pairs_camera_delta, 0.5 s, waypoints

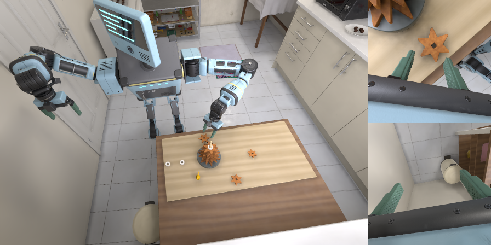R -551 -37 812, 5 57 82, 99 -15 5, 110. L 154 66 1110, -20 73 65, -69 -57 44, 56. Base. Camera 1769, -5 -57 -82

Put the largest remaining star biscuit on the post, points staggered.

L: position x=-1 y=+17 z=+24 rotation rx=+0.0 ry=-0.3 rz=-0.4 | base forward=+0 left=+0 turn_left=+0.0
